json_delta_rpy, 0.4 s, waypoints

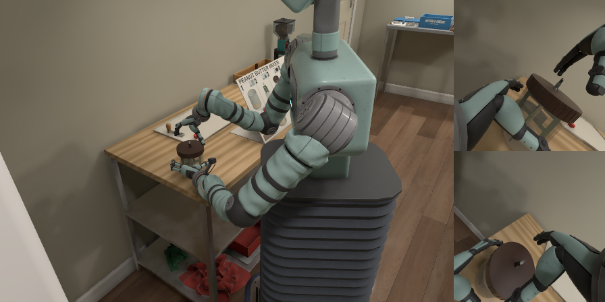R 428 -206 142, 2 0 -100, 86 -51 2, 81, tips 12 -24 95, 18 103 96, 4 103 97. L 426 -189 60, 0 -99 -14, -100 0 0, 81, tips 13 30 91, 17 -108 92, 4 -109 92. Base. Camera 185 883 779, 8 -84 -53, -100 -7 -4

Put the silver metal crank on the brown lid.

{"right": {"position": {"x": 47.5, "y": -89.0, "z": 37.0}, "rotation": {"roll": 2.3, "pitch": -18.3, "yaw": -16.5}, "thumb": {"thumb_x": -0.3, "thumb_y": 0.2, "thumb_z": 0.1}, "index": {"index_x": -0.1, "index_y": 0.0, "index_z": 0.0}, "middle": {"middle_x": 0.4, "middle_y": -0.1, "middle_z": 0.2}}, "left": {"position": {"x": -8.5, "y": 43.3, "z": 52.0}, "rotation": {"roll": -0.1, "pitch": -0.2, "yaw": 2.1}, "thumb": {"thumb_x": -0.3, "thumb_y": 0.6, "thumb_z": 0.0}, "index": {"index_x": 0.1, "index_y": -0.3, "index_z": -0.3}, "middle": {"middle_x": 0.1, "middle_y": 0.1, "middle_z": 0.1}}, "base": {"forward": 0.0, "left": -0.1, "turn_left": 0.0}}
